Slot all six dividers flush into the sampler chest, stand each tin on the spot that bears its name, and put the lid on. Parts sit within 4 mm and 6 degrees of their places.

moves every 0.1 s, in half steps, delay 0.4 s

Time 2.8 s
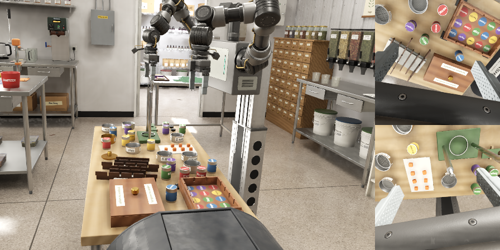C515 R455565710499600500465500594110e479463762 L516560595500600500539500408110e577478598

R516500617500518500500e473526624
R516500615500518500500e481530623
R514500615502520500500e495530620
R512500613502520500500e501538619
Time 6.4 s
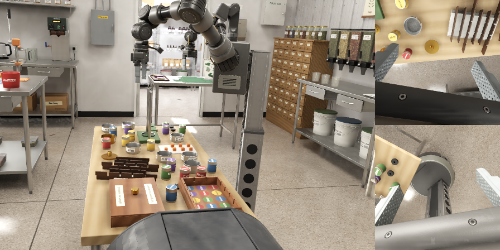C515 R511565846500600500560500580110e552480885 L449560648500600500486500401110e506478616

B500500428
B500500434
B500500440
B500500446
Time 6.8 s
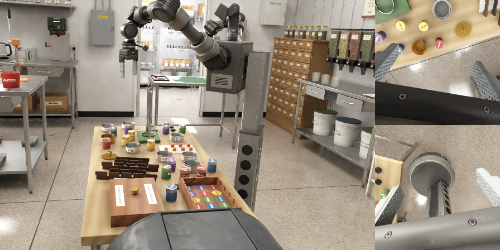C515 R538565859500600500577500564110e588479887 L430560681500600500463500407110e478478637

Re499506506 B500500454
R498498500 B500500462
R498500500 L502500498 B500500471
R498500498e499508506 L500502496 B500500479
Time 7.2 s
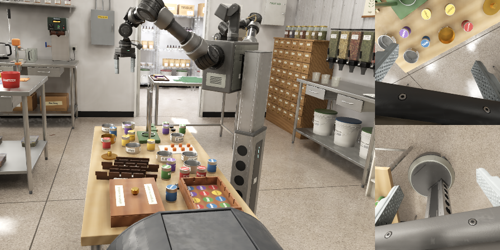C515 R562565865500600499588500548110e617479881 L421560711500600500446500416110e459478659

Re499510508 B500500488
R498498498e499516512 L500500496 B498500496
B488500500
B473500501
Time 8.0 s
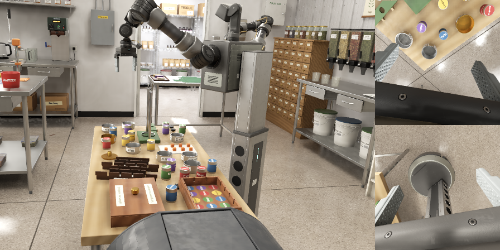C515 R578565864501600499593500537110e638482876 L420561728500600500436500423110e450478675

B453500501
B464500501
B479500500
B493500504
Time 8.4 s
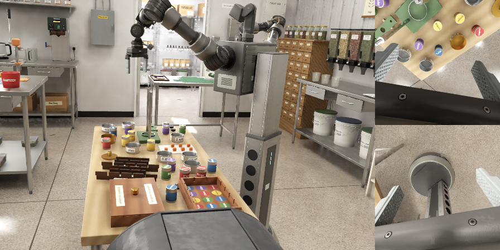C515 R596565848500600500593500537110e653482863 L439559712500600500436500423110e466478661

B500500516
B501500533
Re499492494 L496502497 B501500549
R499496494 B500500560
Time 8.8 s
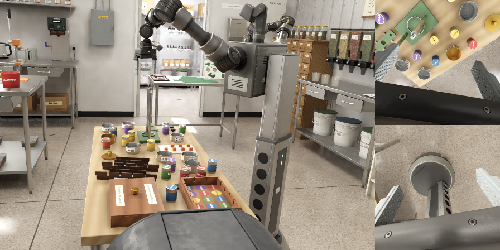C515 R606564840500600500593500537110e665482852 L450559703499600500436500423110e479478650

B500500562
L503500496 B500500559
R500502502 B500500548
B500500532
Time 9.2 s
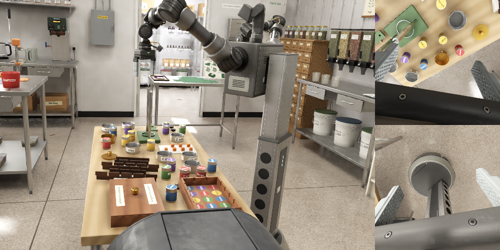C515 R591565841500600500588500547110e653482857 L450560687500600500445500416110e485478640

L501498506 B500500515
R504500503e503510506 L501498506
Re503510506
hold
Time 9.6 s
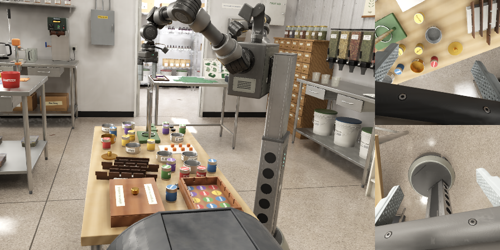C515 R571565835500600500579500561110e628481862 L458560661500600500459500409110e500478619

R500500500
hold
hold
hold
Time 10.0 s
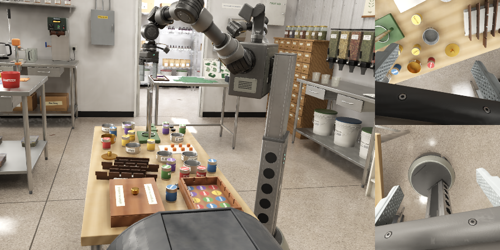C515 R570565836500600500579500562110e624482864 L459560660500600500461500408110e503478617

hold
L515512488500498500460e510500487
L529526474500496500460e521502471
L547542456500494500460
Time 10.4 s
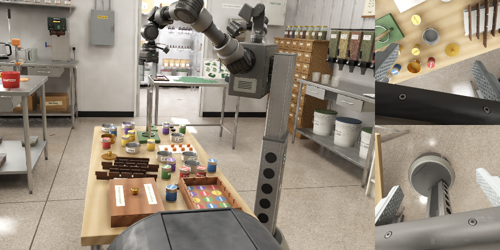C515 R570565835500600500579500562110e624482864 L458560660500600500461500408110e503478617

L559552442500492500460e534528435
L564560434500492500460e542534428
L564560430500490500460e543544426
L559562426500490500467e547546428
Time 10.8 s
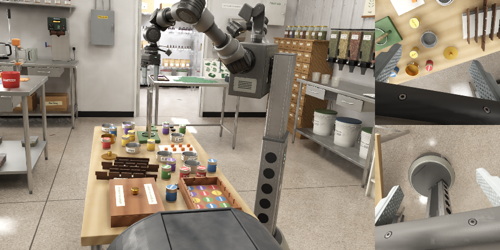C515 R570565836500600500579500562110e624482864 L462563657500600500462500407095e504478615

L553560423500490500500e553540437
L546562418500488500500e555544441
L538560413498486500500e552570435
L525560410498488498500e547574442
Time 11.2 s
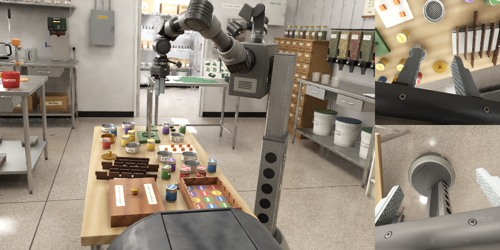C515 R570565835500600500579500562110e624482864 L477577641500600500469500405030e515488596

L513562408500488498500e543552458
L494562406498488498500
L479560408498488500500
L463562414498488500500
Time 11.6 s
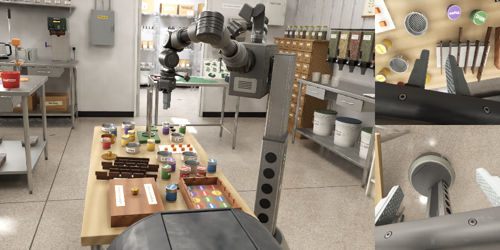C515 R570565836500600500579500562110e624482864 L484588626499600500477500403026e524497586

L450560420498488500500
L438562425498488500500
L429562428498488502500
L422562437498488502500
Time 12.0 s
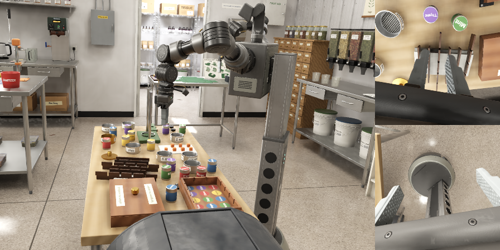C515 R570565835500600500579500562110e624482864 L482601607500600501485501401026e530505580

L426558443498488502500
L449550460500490500500e468626516
L467536476e472570520
L472524483498496500500e474534519
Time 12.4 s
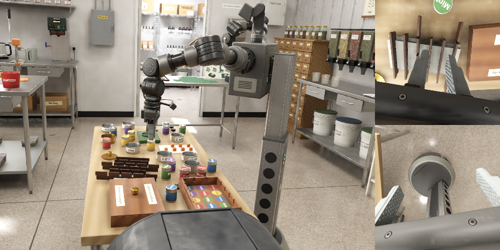C515 R570565835500600500579500562110e624482864 L469614592500600500493500400026e524518579

L476522487e474524519
L474522487498496500500e470520520
L470532484e469528526
L461556479e457540540
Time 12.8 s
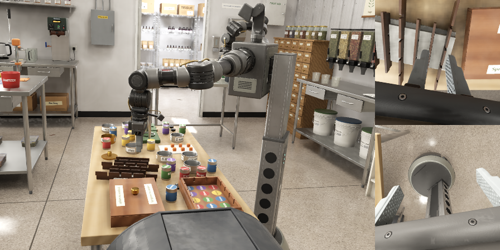C515 R570565835500600500579500562110e624482864 L459624585500600501498501400026e518542582

L457574479500498500500e442540554
L466568484e452534550
L481548492e472528536
L496526497
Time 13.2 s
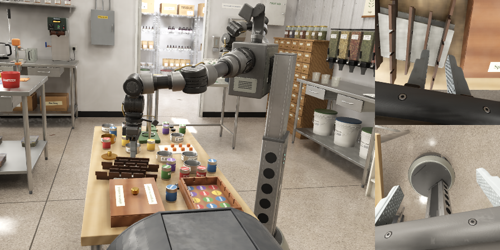C515 R570565836500600500579500562110e624482864 L453630582500600500500500400026e511547587

hold
hold
hold
hold
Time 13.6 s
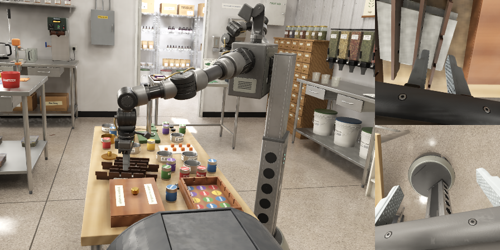C515 R570565835500600500579500562110e624482863 L447643580500600501501501400026e502555596

L500502500
L502506500
L502510500
L500510500
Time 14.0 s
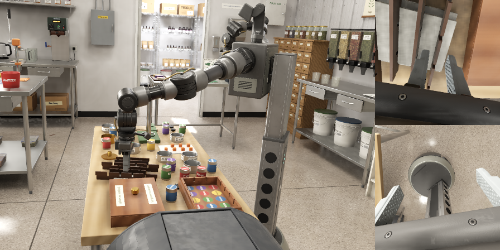C515 R570565835500600500579500562110e624482864 L447643579500600500501500400026e501555597

L500510500
L500512500
L500512500
L500510500
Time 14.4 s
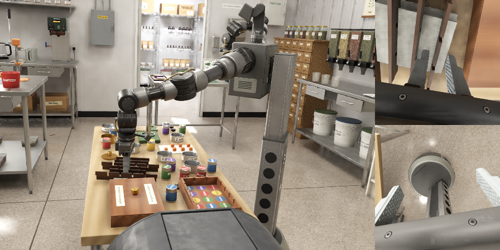C515 R570565835500600500579500562110e624482864 L447644579500600500501500400026e501556597

L500510500
L500510500
L500512500
L500512500
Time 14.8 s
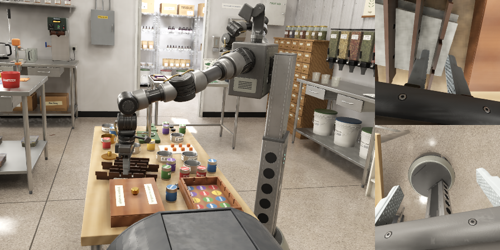C515 R570565835500600500579500562110e624482864 L447647579500600500501500400026e500557598

L500510502
L500510500
L500508500
hold
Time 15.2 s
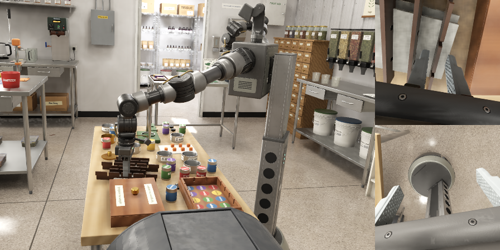C515 R570565835500600500579500562110e624482864 L447649579500600500501500400026e500558600

hold
L500498500500500500474
hold
hold
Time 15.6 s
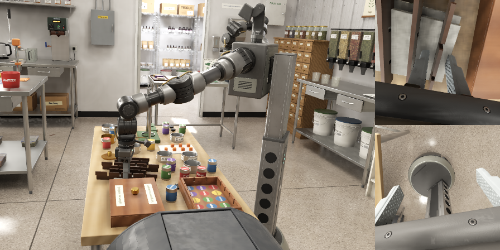C515 R570565835500600500579500562110e624482864 L447651580500600500501500400026e499560601

hold
hold
hold
L502500500
hold
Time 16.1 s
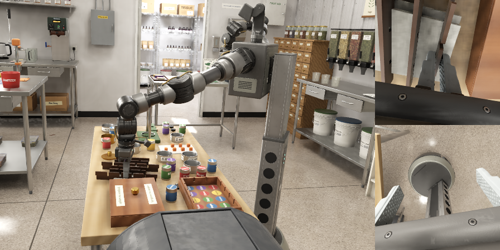C515 R570565835500600500579500562110e624482864 L447651580500600500501500400005e499560601

hold
hold
L500478500
L502452498
L515424494
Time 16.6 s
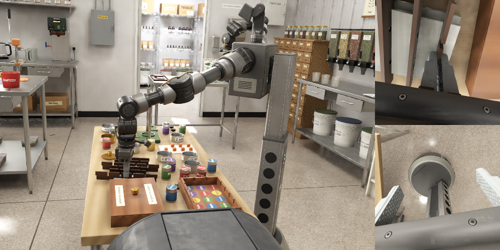C515 R570565835500600500579500562110e624482864 L447651580500600500501500400004e499560601

L533414490500502500500
L562430478500512500500
L585454469500524500500
L593478468502532500500
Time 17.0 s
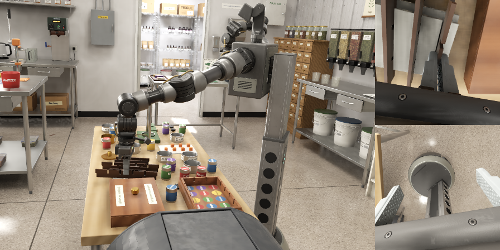C515 R570565835500600500579500562110e624482864 L447646579500600500501500400004e501557598

L591488473502538500500
L586496475502540500500
L580498476502540500500
L578500476502540500500e537438489
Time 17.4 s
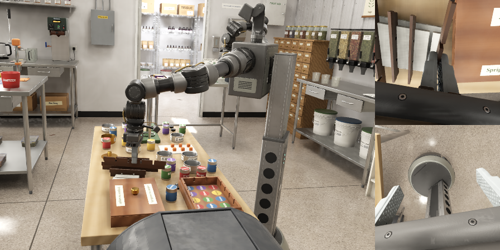C515 R570565835500600500579500562110e624482864 L459633575500600499493499400004e515544584

L575500475500538500500e532444494
L573500475500538500500e528450497
L573498475500538500500
L572498477500540500500
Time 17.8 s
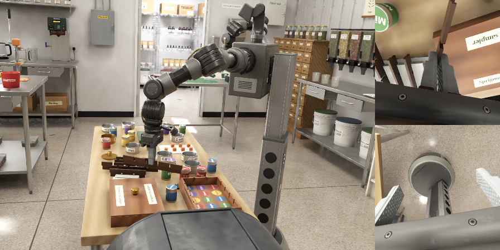C515 R570565835500600500579500562110e624482864 L476631569500600500466500406004e526525578

L569498475500540500500
L571500475500540500500
L573500475500538500500
L575500475500538500500
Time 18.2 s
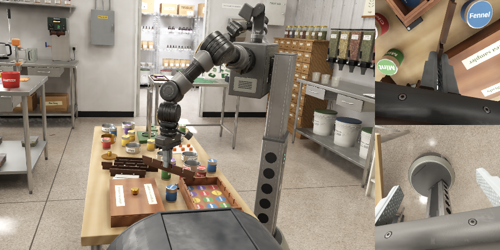C515 R570565835500600500579500562110e624482864 L492631564500600500441500419004e532514577

L577500472500538500500
L583502472500538500500
L585506471500538500500
L589516469500534500500
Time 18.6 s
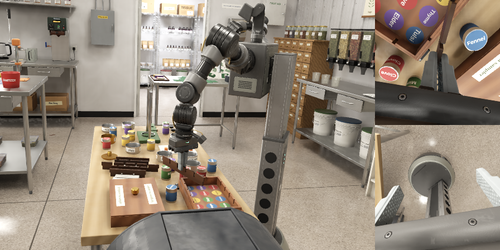C515 R570565835500600500579500562110e624482864 L506631559500600500420500439004e536507577

L587526469500526498500
L564538478498514500500
L537540489498506500500
L514526496
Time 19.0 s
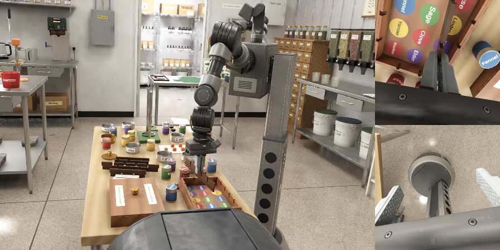C515 R570565835500600500579500562110e624482864 L526632553500600500406500467004e539505577

L504510500
hold
hold
hold
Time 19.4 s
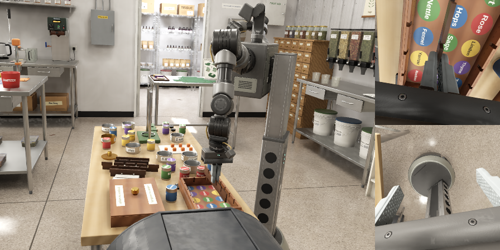C515 R570565835500600500579500562110e624482864 L537639549500600500403500476004e539511575

hold
L500504500502504500500
L500506502
L500508502
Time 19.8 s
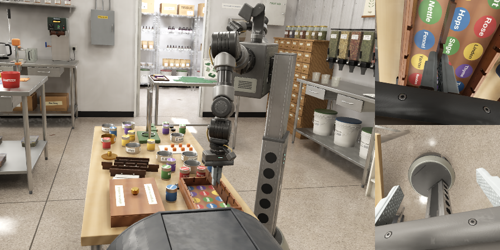C515 R570565836500600500579500562110e624482864 L537640549500600500403500476004e538512575

L500508500
L500508498
L500508498
L498510500
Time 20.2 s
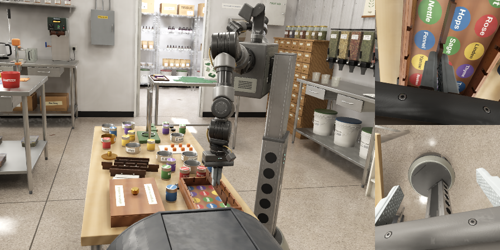C515 R570565835500600500579500562110e624482864 L537641549500600500403500477004e538513575

L498510502
L498510502
L500510500
L500512500
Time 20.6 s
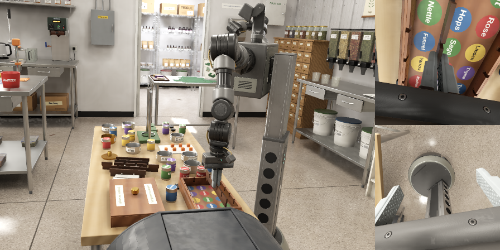C515 R570565835500600500579500562110e624482864 L537642549500600500403500477004e538514575

L500510500
L500508500
L502504500
L504502500
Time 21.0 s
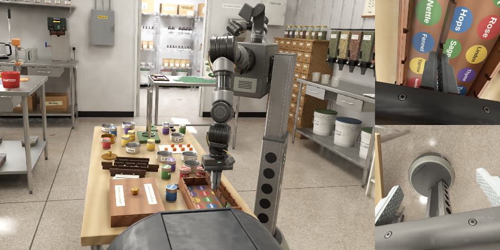C515 R570565835500600500579500562110e624482864 L537645549500600500403500477004e537517575

L504502501
L504502501
hold
L500502500
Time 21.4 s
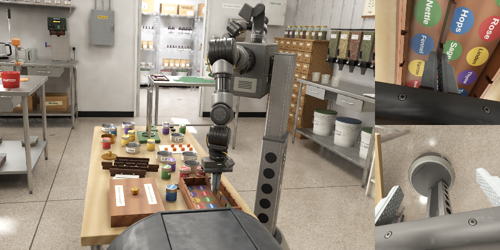C515 R570565835500600500579500562110e624482864 L537647549500600500403500477004e536518574

L498506500
L498508500
L498510500
L500512500
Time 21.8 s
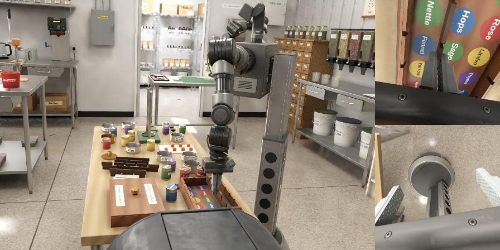C515 R570565835500600500579500562110e624482864 L538647549500600500403500478004e536519574

L500512500
L500512500
L500510500
hold
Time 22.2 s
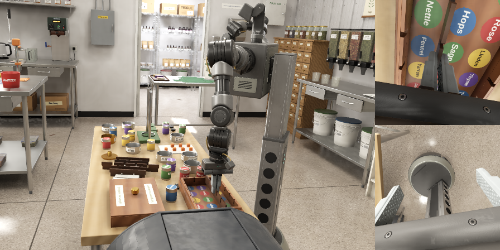C515 R570565835500600500579500562110e624482864 L537649549500600500403500477004e536520574

hold
hold
L500500498
hold
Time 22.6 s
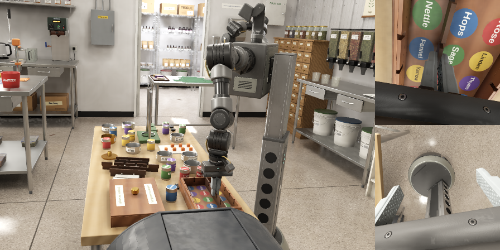C515 R570565836500600500579500562110e624482864 L537651549500600500403500477004e535523574

hold
hold
L500502500500500500516
hold
hold
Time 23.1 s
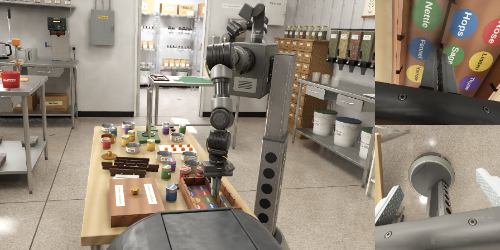C515 R570565835500600500579500562110e624482864 L537651549500600500403500478004e535523574

hold
L500494500
L500476502
L499452504500500500506
L491424507
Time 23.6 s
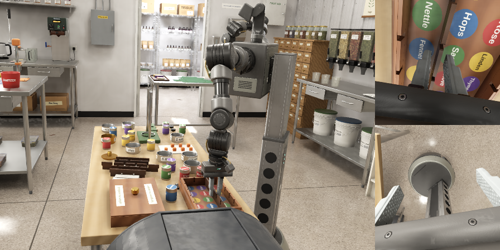C515 R570565835500600500579500562110e624482864 L537651548500600500403500478020e535523574

L476408517
L452416532500492500500
L431436547500484500500
L418462554500474500500
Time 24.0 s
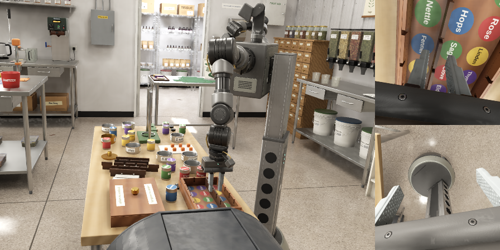C515 R570565835500600500579500562110e624482864 L536642549500600500403500478026e537514575

L412478555500466500500
L416492553502462500500
L422498550502460500500
L424500550500460500500
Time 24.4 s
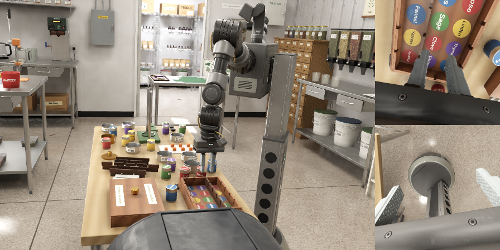C515 R570565836500600500579500562110e624482864 L526629556500600500405500470026e539502578

L425500548500460500500
L429500545500462500500
L429502545500462500500
L431500543500462500500
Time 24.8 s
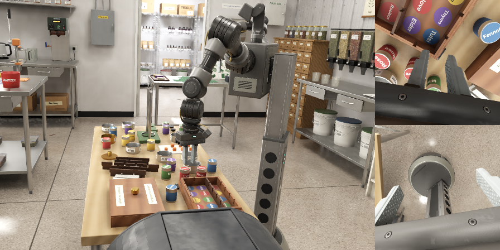C515 R570565835500600500579500562110e624482864 L507627569500600500418500442026e536502579

L433500543500462500500
L431500545500460500500
L429500545500460500500
L427502545500462500500
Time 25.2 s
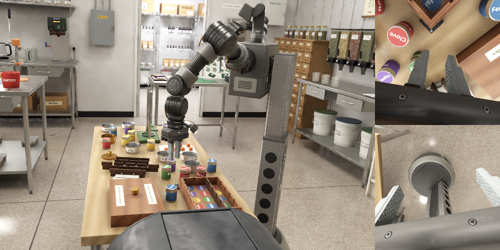C515 R570565835500600500579500562110e624482864 L492627578500600500437500422026e532508578

L425502548500462500500
L421502548500462500500
L421504548500462500500
L427512545500466500500
